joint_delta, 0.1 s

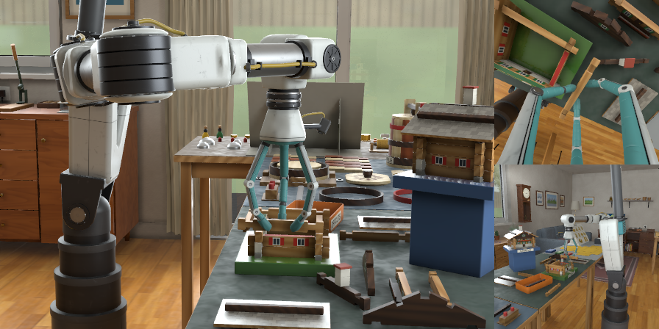R joints 109 69 -98 121 -85 91 -35, 419 -261 100, 0 -1 -100, -6 -100 1, 27, tips 0 -8 200, 22 13 199, -22 13 199. Torso joints 253. Base. Camera 432 -1606 425, -5 99 -16, 100 6 1

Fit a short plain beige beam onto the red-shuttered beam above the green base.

R501420504485512490555485t500508497i498494499m503495499 B500500500
